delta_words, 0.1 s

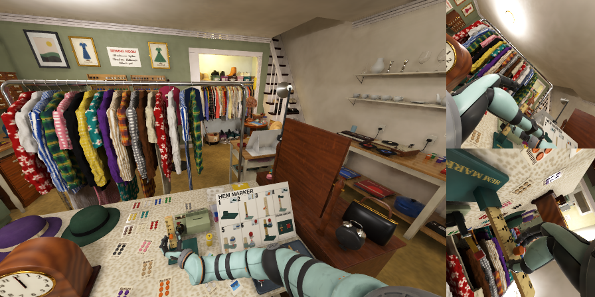R -222 627 441, -36 -16 92, -89 34 -29, 35, tips 12 16 104, 20 63 105, 5 63 105. L -311 513 139, 78 -17 61, 63 30 -72, 81, tips 13 10 103, 18 -89 104, 3 -89 105. Base. Camera 779, 0 41 91, 100 -1 0

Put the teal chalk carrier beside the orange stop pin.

R right 1 down 1 near 2t500499500i500499500m500500500 L right 0 tipaway 0 B500500500
